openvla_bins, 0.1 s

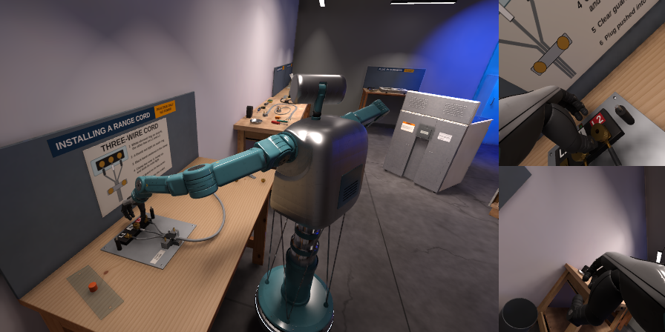R 418 -147 1655, -47 46 75, -37 -88 30, 18, tips 17 23 106, 17 70 108, 6 44 75. L -486 221 1020, -3 90 44, 95 16 -25, 42, tips 14 -16 125, 24 -73 125, 6 -72 126. Base. Camera 723, 4 -89 -45

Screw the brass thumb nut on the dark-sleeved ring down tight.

128 128 128 128 128 128 49 128 128 128 128 128 128 128 128 128 125 125 134 128 128 128 90 128 127 128 128 128 128 128 128 128 128 128 128
